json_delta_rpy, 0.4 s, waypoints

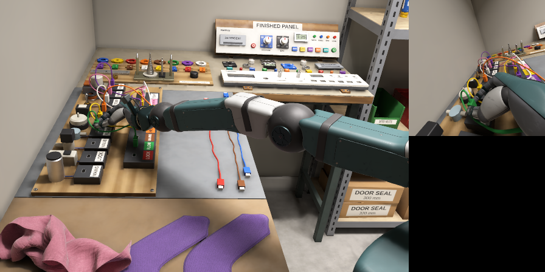R 894 342 61, 43 76 -48, 87 -49 2, 4, tips 16 34 124, 16 61 125, 7 45 63. Base. Camera -105 647 608, 72 -48 -49, -53 -85 6

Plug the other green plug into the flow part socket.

{"arm": {"position": {"x": -0.9, "y": -0.4, "z": -6.2}, "rotation": {"roll": 0.0, "pitch": 0.1, "yaw": 0.1}, "grip": 0.00, "thumb": {"thumb_x": 0.7, "thumb_y": 15.5, "thumb_z": -5.6}, "index": {"index_x": 2.7, "index_y": -16.8, "index_z": -6.0}, "middle": {"middle_x": 0.0, "middle_y": 0.0, "middle_z": -0.1}}}
